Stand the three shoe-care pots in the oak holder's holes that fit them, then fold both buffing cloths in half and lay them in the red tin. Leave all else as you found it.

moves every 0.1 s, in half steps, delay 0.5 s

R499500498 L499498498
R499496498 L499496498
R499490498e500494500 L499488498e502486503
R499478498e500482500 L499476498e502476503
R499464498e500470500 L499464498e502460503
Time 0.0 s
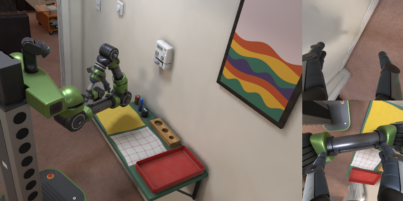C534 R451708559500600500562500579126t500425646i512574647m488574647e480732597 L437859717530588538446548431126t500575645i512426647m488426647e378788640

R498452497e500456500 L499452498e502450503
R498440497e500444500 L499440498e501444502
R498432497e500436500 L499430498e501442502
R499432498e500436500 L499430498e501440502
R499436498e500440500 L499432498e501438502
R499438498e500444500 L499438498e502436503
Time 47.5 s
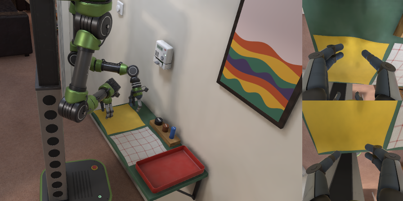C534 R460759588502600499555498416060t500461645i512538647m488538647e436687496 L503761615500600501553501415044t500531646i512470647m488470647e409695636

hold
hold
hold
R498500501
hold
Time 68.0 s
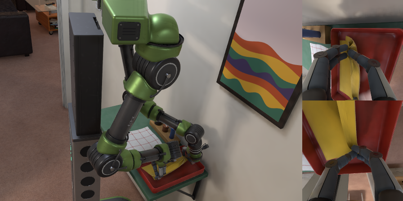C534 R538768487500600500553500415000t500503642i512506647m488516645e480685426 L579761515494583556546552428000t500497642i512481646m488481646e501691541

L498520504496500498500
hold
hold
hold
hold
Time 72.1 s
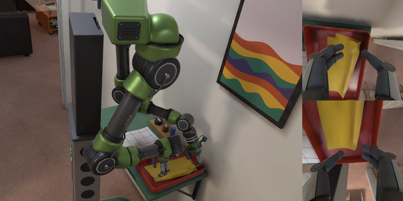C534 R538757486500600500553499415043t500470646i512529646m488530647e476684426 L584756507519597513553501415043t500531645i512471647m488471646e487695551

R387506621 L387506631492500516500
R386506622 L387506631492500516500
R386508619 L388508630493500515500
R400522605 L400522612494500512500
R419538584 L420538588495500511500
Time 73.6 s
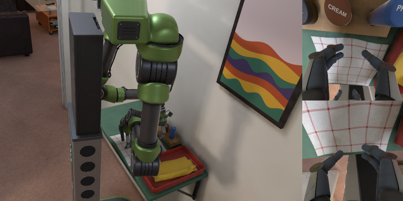C534 R495762532500600499553499415044t500469646i512530646m488530647e517693433 L540763558500600501553501415043t500531645i512470647m488470646e451690544

hold
R500500497 L500500497
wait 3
R498510501 L496508501
R497520500 L494518502
R496534501 L491532504500502500500
R496540501 L491540504
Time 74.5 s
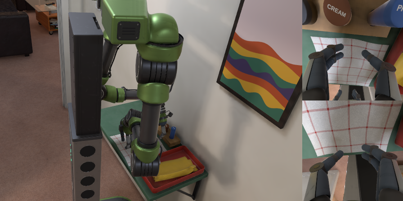C534 R496763532500600499553499415044t500469646i512530646m488530647e517693433 L540763558500600501553501415043t500531645i512470647m488470646e451690544

R496542501 L494542502
R497540500 L496538501
R498532501 L498530501
R500522500 L500522500
R500512500
R499506498
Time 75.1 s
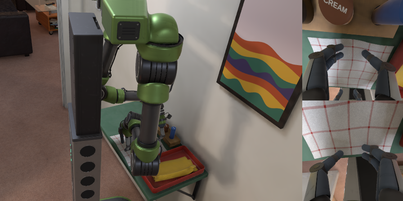C534 R495768532500600499553499415044t500469646i512530646m488530647e517694434 L539768559500600501552501415043t500531645i512470647m488470646e451690544

hold
hold
Rt500504500i500496500m500496500 Lt500496500i500504500m500504500
Rt500505500m500495500 Lt500495500i500505500m500505500
Rt500505500i500495500
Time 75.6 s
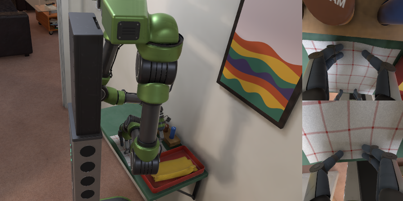C534 R495772532500600499553499415044t500469646i512530646m488530647e516694435 L538772559500600501552501415044t500531645i512470647m488470646e453690544

Rt500505500i500495500m500499500 Lt500495500i500505500m500505500
Rt500505500i500496500 Lt500495500i500505500m500505500
Rt500505500i500496500 Lm500505500
Rt500506500i500496500m500499500 Lt500495500i500501500m500505500
Rt500506499i500496500m500499500 Lt500495500m500505500
Rt500506499i500496500m500499500 Lm500505500
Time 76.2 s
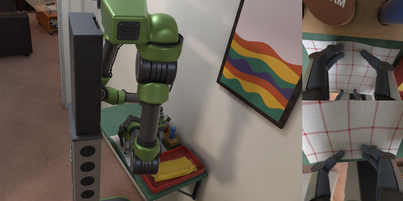C534 R495772532500600499553499415039t500472646i512527646m488530647e516694435 L538772559500600501552501415038t500527645i512471647m488473647e452690544

Rt500506499i500496500 Lt500495500m500506500
Rt500505500i500496500 Lt500495500m500501500
Rt500504500i500495500m500501500 Lt500495500
Rt500504500 Lt500495500
Rt500504500i500499500 Lt500495500
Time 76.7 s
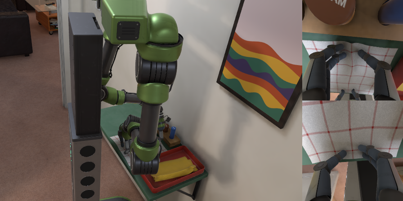C534 R495772532500600500553499415031t500477646i512521646m488531647e516694435 L538772559500600502552501415029t500521645i512471647m488478647e452690544

Rt500504501 Lt500495500
Rt500504501 Lt500495500
Rt500505500 Lt500495500i500501500
Rt500506500 Lt500495500
Rt500506500 Lt500495500
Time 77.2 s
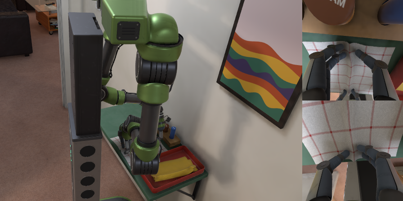C534 R495773532501600499553499415023t500485645i512519647m488530646e516694435 L538772559500600502552501415022t500514645i512471647m488477647e452690544

Rt500507499 Lt500494500
Rt500508499 Lt500496498i500504499m500504499
Rt500505497i500497499m500498500 Lt500491495i500510498m500510497
Rt500510495i500492498m500493499 Lt500486491i500515496m500516495
Rt500515492i500487496m500487498 Lt500487492i500514496
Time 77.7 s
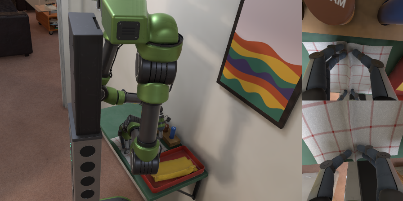C534 R495772532500600500553500415018t500489646i512518647m488531646e516694435 L538772559500600501552501415015t500507646i512471647m488477647e452690544

Rt500514492i500487495m500487497
Rt500511494i500488496m500489498 Lt500491495i500506499m500512497
Ri500487496
Rt500510495 Lt500491495
Lt500490495m500512496
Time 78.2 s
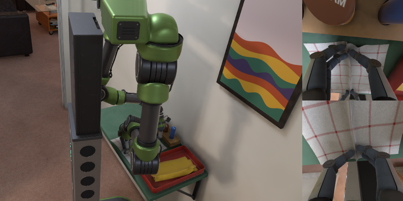C534 R495773532500600500553499415008t500498644i512516646m488529646e516694435 L538773559500600501552501415001t500499643i512477645m488483645e452690544

Rt500511494m500496499 Li500505499
hold
R500500500i500486495 Li500506498m500513496
R500494500 L498494501t500490494
R500484500 L497486500
R499468498 L499470498
R499452498 L499454498t500489494
R499438498m500496499 L502436499
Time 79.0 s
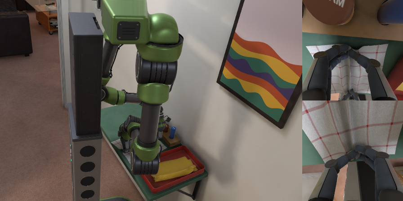C534 R495773532500600499553499415000t500503642i512515646m488519644e516694435 L538772559500600501552501415000t500497642i512482645m488483646e453690544

R499424498 L502424499
R502416496 L502414496i500506498
R505410494 L505410494500500497500m500513495
R511406488 L509406489502500496500
R516404481 L515406482504500492500
